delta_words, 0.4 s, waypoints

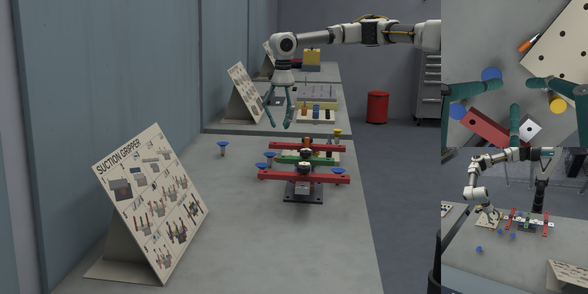R 222 446 1870, 0 100 -1, 100 0 -3, 39, tips 0 -26 199, 22 13 199, -23 13 199. Base. Camera 603, 0 27 96, 100 0 0

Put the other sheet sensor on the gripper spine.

R left 20 down 60 away 55 tipaway 1 cw 39 open 1t500500500i500500500m500500500 B500500500
